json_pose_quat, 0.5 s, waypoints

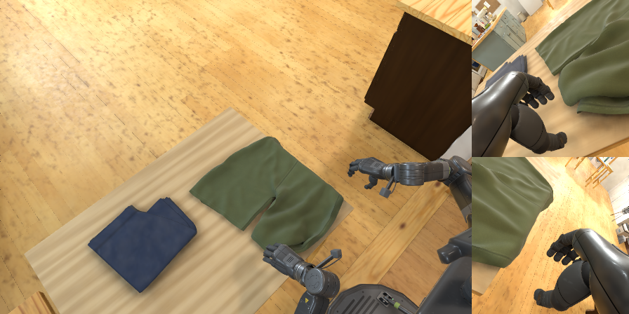R 492 -214 843, 9 0 -100, 100 0 9, 55, tips 15 12 124, 21 82 125, 4 82 125, -13 83 121, -28 84 109. L 494 216 842, 17 0 -98, -98 0 -17, 55, tips 15 -11 124, 21 -81 125, 4 -82 125, -13 -82 121, -28 -84 109. Base. Camera 370 532 1965, 39 -37 -85, -69 -72 -1
{"right": {"position": [0.492, -0.214, 0.843], "rotation": [0.033, 0.708, 0.705, 0.030], "gripper": 0.055, "thumb": [0.015, 0.012, 0.124], "index": [0.021, 0.082, 0.125], "middle": [0.004, 0.082, 0.125], "ring": [-0.013, 0.083, 0.121], "little": [-0.028, 0.084, 0.109]}, "left": {"position": [0.494, 0.216, 0.842], "rotation": [0.060, -0.703, 0.706, -0.062], "gripper": 0.055, "thumb": [0.015, -0.011, 0.124], "index": [0.021, -0.081, 0.125], "middle": [0.004, -0.082, 0.125], "ring": [-0.013, -0.082, 0.121], "little": [-0.028, -0.084, 0.109]}, "base": [0.000, 0.000, 0.000]}

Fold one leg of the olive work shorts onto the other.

{"right": {"position": [0.476, -0.235, 0.799], "rotation": [0.014, 0.727, 0.677, 0.113], "gripper": 0.060, "thumb": [0.015, 0.009, 0.124], "index": [0.021, 0.084, 0.125], "middle": [0.004, 0.083, 0.125], "ring": [-0.013, 0.085, 0.121], "little": [-0.028, 0.086, 0.109]}, "left": {"position": [0.497, 0.208, 0.839], "rotation": [0.057, -0.676, 0.732, -0.059], "gripper": 0.048, "thumb": [0.015, -0.017, 0.124], "index": [0.021, -0.078, 0.125], "middle": [0.004, -0.080, 0.125], "ring": [-0.013, -0.078, 0.121], "little": [-0.028, -0.081, 0.109]}}
